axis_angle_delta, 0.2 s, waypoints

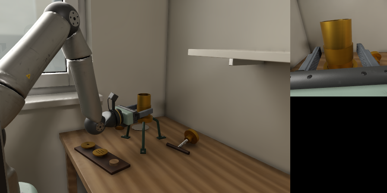R 306 -542 150, 18 -98 8, -98 -18 -1, 76. Base. Camera -499 -80 411, 84 -49 -22, -50 -86 2

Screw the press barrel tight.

position: -0.1 -0.2 0.2; rotation: 0.72 -0.12 -0.68 8.0
base: 0.0 0.0 0.0
